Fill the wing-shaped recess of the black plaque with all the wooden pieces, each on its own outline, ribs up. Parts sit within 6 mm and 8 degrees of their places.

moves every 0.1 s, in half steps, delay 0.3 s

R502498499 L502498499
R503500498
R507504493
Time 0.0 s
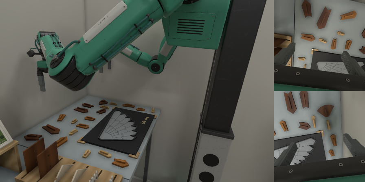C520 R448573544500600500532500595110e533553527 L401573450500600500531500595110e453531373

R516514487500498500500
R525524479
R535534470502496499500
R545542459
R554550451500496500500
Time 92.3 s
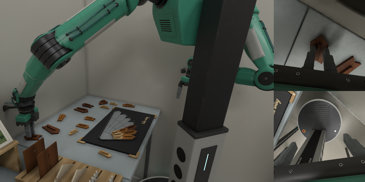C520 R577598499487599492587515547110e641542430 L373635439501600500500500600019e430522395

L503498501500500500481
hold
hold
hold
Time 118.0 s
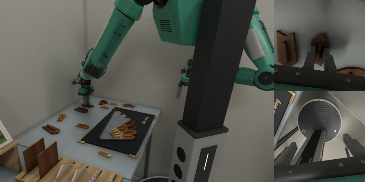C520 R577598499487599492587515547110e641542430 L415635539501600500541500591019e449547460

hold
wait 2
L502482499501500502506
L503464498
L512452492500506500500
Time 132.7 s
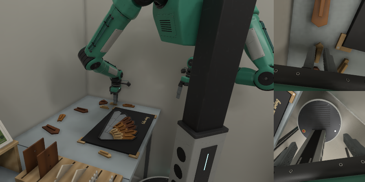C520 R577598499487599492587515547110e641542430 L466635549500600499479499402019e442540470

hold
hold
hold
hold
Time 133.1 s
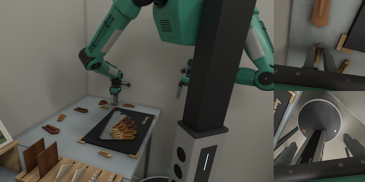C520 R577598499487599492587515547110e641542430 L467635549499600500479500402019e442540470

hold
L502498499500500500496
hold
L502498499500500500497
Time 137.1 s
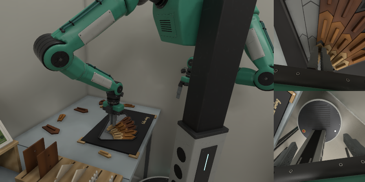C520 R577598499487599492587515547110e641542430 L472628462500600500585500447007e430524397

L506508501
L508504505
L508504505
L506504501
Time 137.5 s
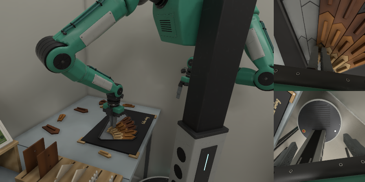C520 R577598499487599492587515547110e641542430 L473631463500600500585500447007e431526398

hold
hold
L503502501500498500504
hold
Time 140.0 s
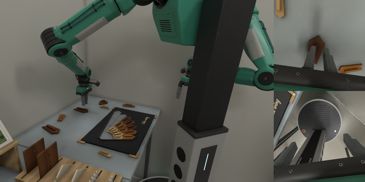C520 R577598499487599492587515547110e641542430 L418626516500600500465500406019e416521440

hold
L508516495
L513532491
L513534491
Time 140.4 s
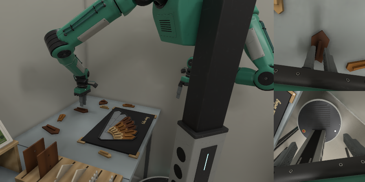C520 R577598499487599492587515547110e641542430 L416628518500600500462500407019e417522441

L505522497
L503514501
L502508499
hold
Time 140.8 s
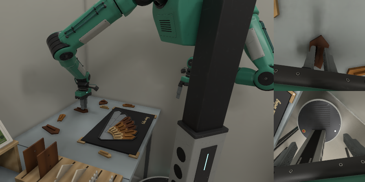C520 R577598499487599492587515547110e641542430 L418634517500600500462500407019e420525442

L502498499
L502496499500500500481
hold
hold
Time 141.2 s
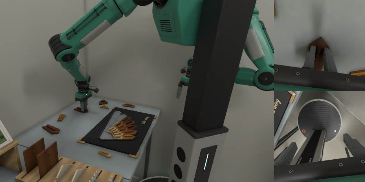C520 R577598499487599492587515547110e641542430 L418636517500600500462500407019e420526442

hold
hold
hold
L503482501500500500506
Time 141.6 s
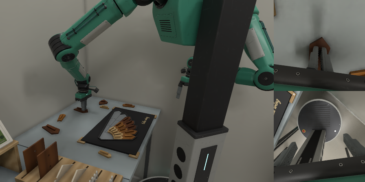C520 R577598499487599492587515547110e641542430 L418636517500600500462500407007e420526442

L504464499
L514452496500492500500
L532450494500480500500
L556456487500460500500
L581468481500442500500
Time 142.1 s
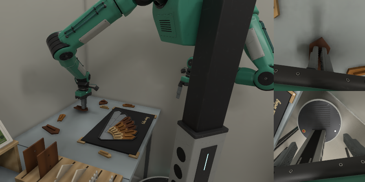C520 R577598499487599492587515547110e641542430 L419630517500600500464500407007e418523440

L603482475500426500500
L620494472500416500500
L628500469500414500500
L628500469499412498500
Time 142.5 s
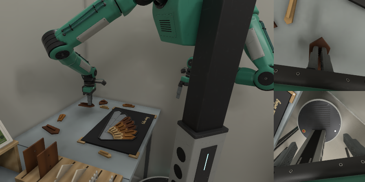C520 R577598499487599492587515547110e641542430 L437623512500600500511500401007e418523434

L626500470499412498500
L625500471500414500500
L614504473500422500500
L595510476500436500500
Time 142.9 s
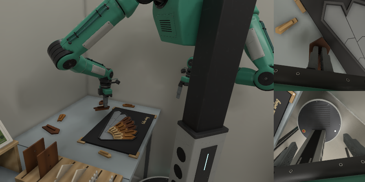C520 R577598499487599492587515547110e641542430 L461623507500600500562500422007e428534428

L566520483500458500500
L541524490500478500500
L520518494500490500500
hold
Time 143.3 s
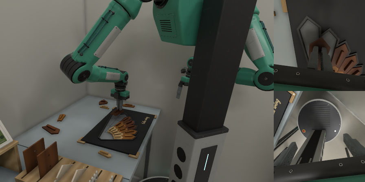C520 R577598499487599492587515547110e641542430 L480625503500600500591500459007e441544424

hold
hold
L501506497
L499512496
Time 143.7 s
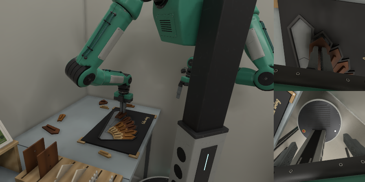C520 R577598499487599492587515547110e641542430 L483627502500600500593500463007e444545423

L501516497
L502514499
L505508504
L508504505
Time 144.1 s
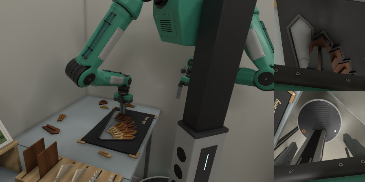C520 R577598499487599492587515547110e641542430 L482630502500600500593500463007e444546423

L507502503
L503504501
hold
hold
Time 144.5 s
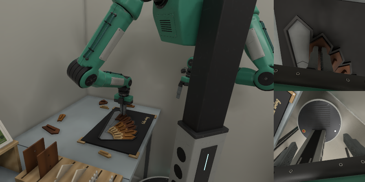C520 R577598499487599492587515547110e641542430 L483632502500600500593500463007e445547424

hold
L502498499500498500510
L502498499500498500504
L502490499
L500478500
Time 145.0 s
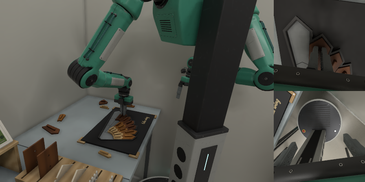C520 R577598499487599492587515547110e641542430 L483632502500600500593500463009e445547424

L494464499
L482454498500498500500
L460460493500494500500
L434478486500490500500
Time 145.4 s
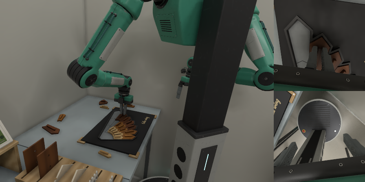C520 R577598499487599492587515547110e641542430 L483629503500600500593500464011e444546423

L410494483500484500508
L391500480500482500500
L376498478500482500500
L373498478500482500500
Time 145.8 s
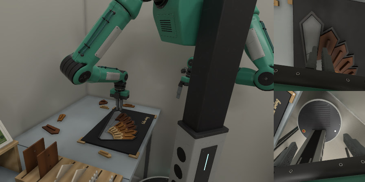C520 R577598499487599492587515547110e641542430 L472623500500600500595500469011e437539419

L376498478500480500500
L375498477499480503500
L375498477499480503500
L376498478501482502500
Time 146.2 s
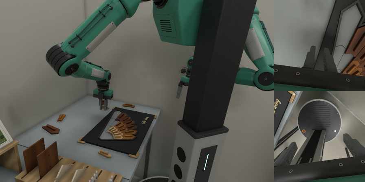C520 R577598499487599492587515547110e641542430 L446623496501600500598499482019e427529413

L377496480500482500500
L379496479500480500500
L383500478501482502500
L400508479501484502500
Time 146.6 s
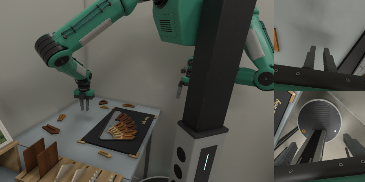C520 R577598499487599492587515547110e641542430 L416623491501600500600499498019e422522411

L425516484500488500500
L451522491
L475520495499498503500
L492510498
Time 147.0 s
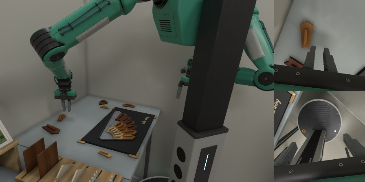C520 R577598499487599492587515547110e641542430 L396624487501600500600499509019e420520414

hold
hold
hold
L503512498500502500500
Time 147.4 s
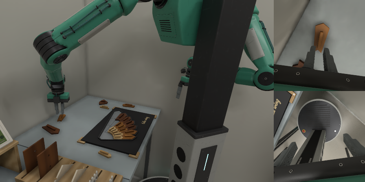C520 R577598499487599492587515547110e641542430 L390628487500600500599500511019e421522416

L503528498
L504534499500502500500
L503528501
L503514501
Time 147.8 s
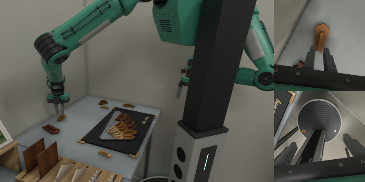C520 R577598499487599492587515547110e641542430 L390631487500600500600500510019e422524417

hold
hold
L501498497500500500481
hold
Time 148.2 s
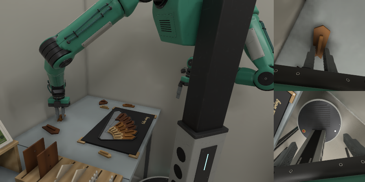C520 R577598499487599492587515547110e641542430 L391635487500600500600500509019e423527419

hold
hold
hold
hold
L502480499500500500506
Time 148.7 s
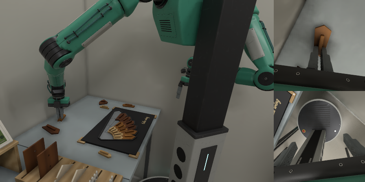C520 R577598499487599492587515547110e641542430 L390635487500600500600500509007e423527419

L504464499
L515452497500502500500
L532450494500506500500
L556458490500510500500
L579470486500514500500
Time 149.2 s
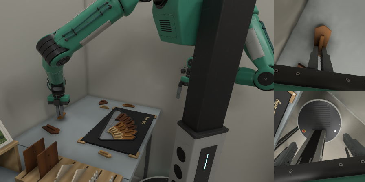C520 R577598499487599492587515547110e641542430 L392629487500600500600500509007e421523416

L608482482500518500500
L623492479500520500500
L629498478500522500500
L629500478501522497500
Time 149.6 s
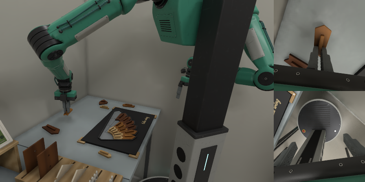C520 R577598499487599492587515547110e641542430 L411623483500600500600500497007e420517408

L632500478501522497500
L630500480500522500500
L629500478500522500500
L629500478500522500500
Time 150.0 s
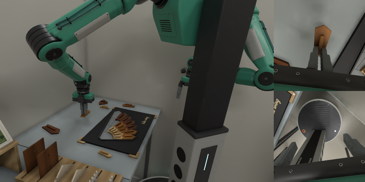C520 R577598499487599492587515547110e641542430 L435623479500600500598500482007e423518402

L614504480500520500500
L593510485500516500500
L569520488499510498500
L546524494
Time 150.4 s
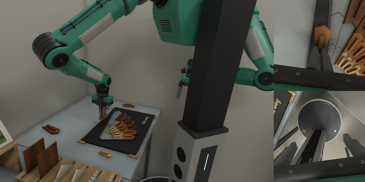C520 R577598499487599492587515547110e641542430 L463623475500600500594500466007e429525400

L521516496500502500500
hold
L502500499
hold
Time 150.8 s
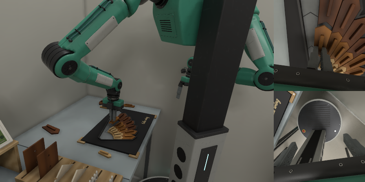C520 R577598499487599492587515547110e641542430 L471627473500600500593500462007e435530400

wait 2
L501506502500502500500
L501512502
L501514502
L503514501
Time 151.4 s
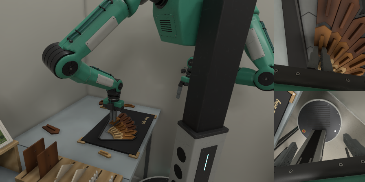C520 R577598499487599492587515547110e641542430 L471629473500600500592500462007e435531400

L507510503
L508504505
L507502503
L503502501
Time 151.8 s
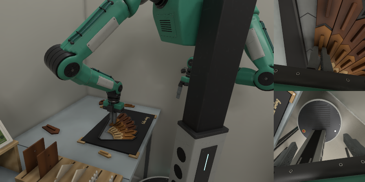C520 R577598499487599492587515547110e641542430 L472631474500600500592500462007e436532401

L503502501
hold
hold
hold
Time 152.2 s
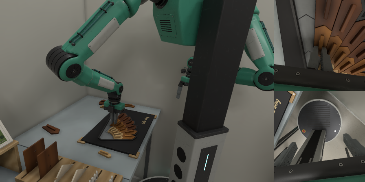C520 R577598499487599492587515547110e641542430 L472632474500600500592500462007e437533401

L500498500500502500510
L500498500500502500504
L502490499
L503478501
L501464494500504500500
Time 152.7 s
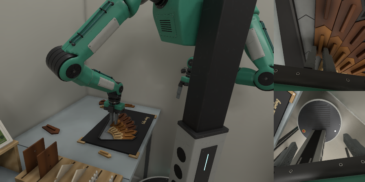C520 R577598499487599492587515547110e641542430 L472632474500600500592500461012e437533402

L501454483500512500500
L503460460500528500500
L503480436498548501500
L502494412498566501508
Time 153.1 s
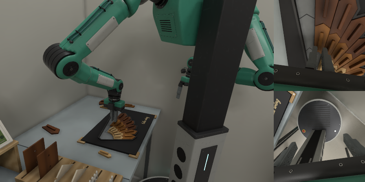C520 R577598499487599492587515547110e641542430 L472625473500600500590500457011e433529400

L502500394500580500500
L504500382500586500500
L505498380500588500500
L505498380500588500500
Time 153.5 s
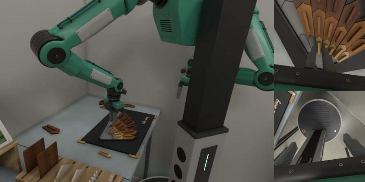C520 R577598499487599492587515547110e641542430 L473623455500600500562500422019e425517396

L505498380500588500500
L505502387500582500500
L504508404497570499500
L504516426497552499500
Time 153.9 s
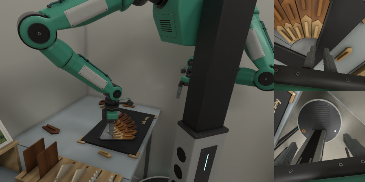C520 R577598499487599492587515547110e641542430 L474623427500600500495500400019e419504392

L503524450500532500500
L503520472500514500500
L502510489
hold
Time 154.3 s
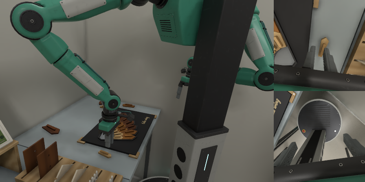C520 R577598499487599492587515547110e641542430 L474626413500600500463500407019e419501390

hold
hold
hold
L501498502
L499498503
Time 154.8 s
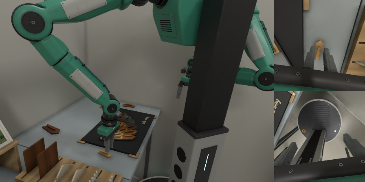C520 R577598499487599492587515547110e641542430 L474628412500600500462500408019e420502390

hold
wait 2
L500516500500504500500
L499530498500506500500
L499534498
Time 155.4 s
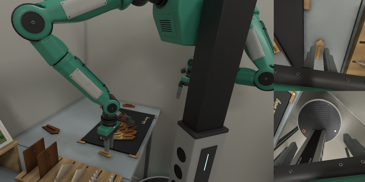C520 R577598499487599492587515547110e641542430 L474628412500600500462500408019e420502390

L502528499
L503516501
hold
hold
